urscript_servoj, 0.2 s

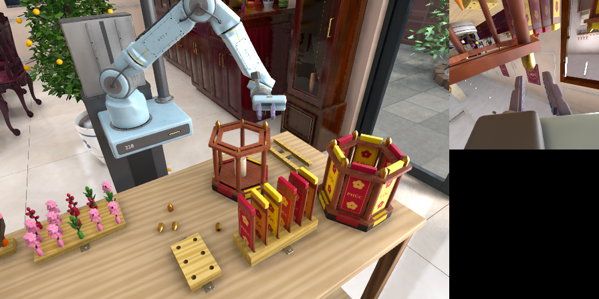R joints -53 48 3 103 -119 103 -61, 510 313 227, 81 -58 -14, 58 81 1, 28. Torso joints 525. Camera 1103 -141 615, -72 39 -57, 50 86 -4
servoj([-0.9200, 0.8406, 0.0600, 1.8001, -2.0793, 1.8029, -1.0609])
rq_move(156)
set_torso([0.525])

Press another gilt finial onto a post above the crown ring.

servoj([-0.8123, 0.7819, 0.1299, 1.8649, -2.0876, 1.7180, -1.0356])
rq_move(147)
